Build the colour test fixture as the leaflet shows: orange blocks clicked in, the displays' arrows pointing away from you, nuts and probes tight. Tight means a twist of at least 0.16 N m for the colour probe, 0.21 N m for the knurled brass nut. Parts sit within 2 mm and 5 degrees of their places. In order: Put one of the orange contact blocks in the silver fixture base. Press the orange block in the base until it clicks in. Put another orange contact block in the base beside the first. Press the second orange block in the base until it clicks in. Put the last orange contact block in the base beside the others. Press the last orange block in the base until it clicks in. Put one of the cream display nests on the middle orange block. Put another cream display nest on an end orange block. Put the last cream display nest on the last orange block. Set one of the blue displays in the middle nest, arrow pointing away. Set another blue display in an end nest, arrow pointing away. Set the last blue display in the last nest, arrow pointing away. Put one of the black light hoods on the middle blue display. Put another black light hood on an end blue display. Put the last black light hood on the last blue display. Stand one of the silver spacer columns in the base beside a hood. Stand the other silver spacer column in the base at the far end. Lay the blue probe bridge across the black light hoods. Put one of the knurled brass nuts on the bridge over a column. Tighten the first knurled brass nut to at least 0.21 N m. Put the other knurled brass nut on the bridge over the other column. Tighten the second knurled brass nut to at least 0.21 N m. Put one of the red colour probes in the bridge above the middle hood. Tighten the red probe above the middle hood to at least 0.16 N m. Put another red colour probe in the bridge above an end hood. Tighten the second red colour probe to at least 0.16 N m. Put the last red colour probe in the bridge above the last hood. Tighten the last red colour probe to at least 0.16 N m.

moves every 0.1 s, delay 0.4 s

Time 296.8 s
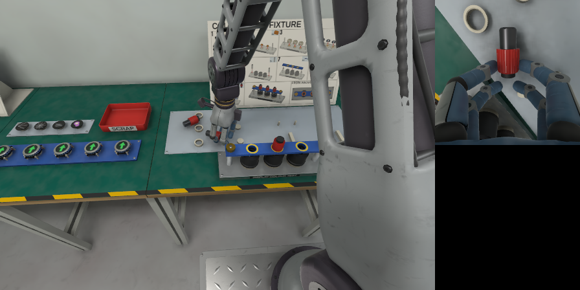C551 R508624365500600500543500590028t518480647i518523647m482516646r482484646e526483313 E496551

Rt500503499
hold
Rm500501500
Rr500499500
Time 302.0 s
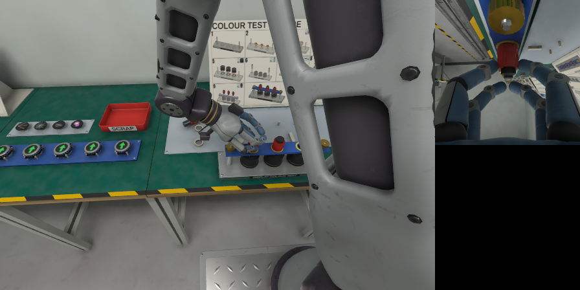C551 R531600340578562504495500600028t518480647i518523647m482509643r482491643e511479299 E496551

Rt500495500i500505500m500506501r500494501
Rt500493500i500507500m500514503r500486503
Rt501495500i500505500m500515503r500485503
Ri500501499m500512502
Ri500498499m500507501r500493501
Ri500497500m500504501r500496501
R501500500500498503500i500498500
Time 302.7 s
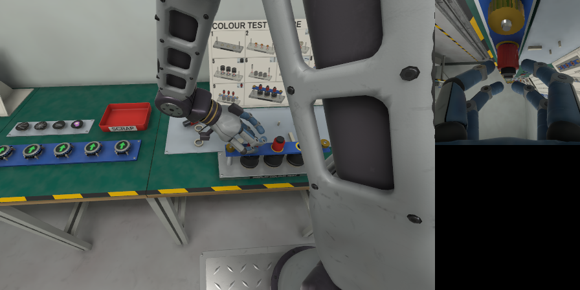C551 R531600340578562504495500600040t518473647i518529647m482517644r482483644e511479299 E496551

R502500500499495508500
R503500500498490512500
R503500501498485514500
R503500502496480515500
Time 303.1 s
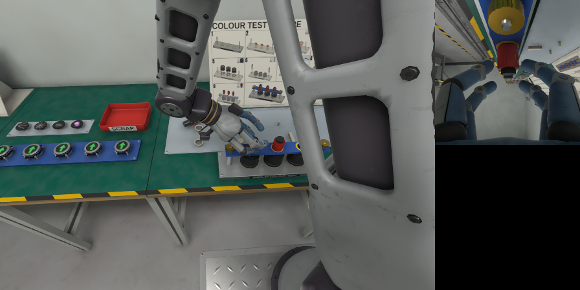C551 R531600340578563504495500600040t519472647i518528647m482526646r482474646e511479299 E496551

R503500503495474516500
R503501503493469515500
R502501504491465514500
R501501505491465512500
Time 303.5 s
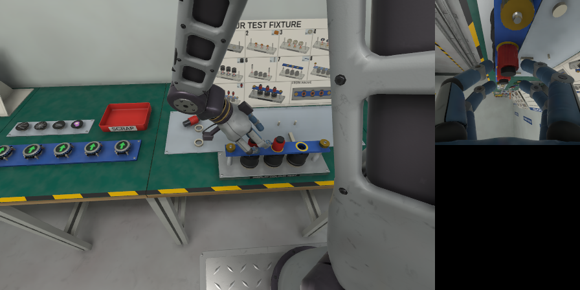C551 R531600341563576515477500597039t519472647i518528647m482527647r482473647e519473292 E496551

R501500503493470508500
R500500503493474506500
R499501503493475505500
R499501503493475503500
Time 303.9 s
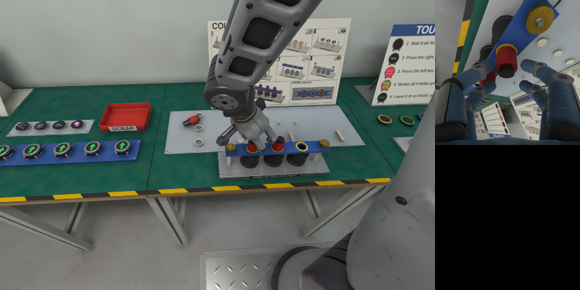C551 R531601343534590528435501576039t519472647i518527647m482527647r482473647e533466280 E496551

R498501502493475502500
R497500502494476502500
R497501502494476501500
R497501502493474501500
